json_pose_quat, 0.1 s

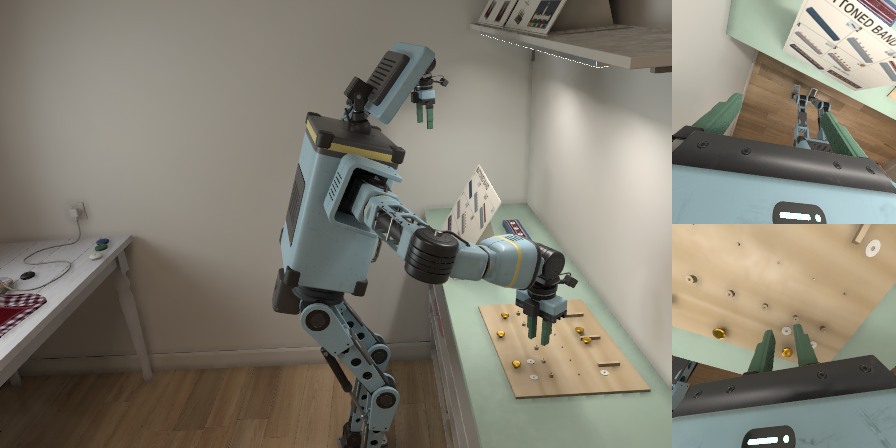R 394 -512 873, -1 0 -100, 42 -91 0, 27. L 380 337 1249, 0 1 -100, 0 -100 -1, 110. Base. Camera -187 -1553 1670, 10 92 -37, 98 -14 -10
{"right": {"position": [0.394, -0.512, 0.873], "rotation": [0.002, -0.977, -0.212, 0.004], "gripper": 0.027}, "left": {"position": [0.380, 0.337, 1.249], "rotation": [0.003, -1.000, 0.000, -0.001], "gripper": 0.110}, "base": [0.000, 0.000, 0.000]}

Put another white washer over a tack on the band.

{"right": {"rotation": [0.001, -0.977, -0.212, 0.005]}, "left": {"position": [0.379, 0.338, 1.249], "rotation": [0.002, -1.000, 0.000, -0.002]}, "base": [-0.001, -0.002, -0.024]}
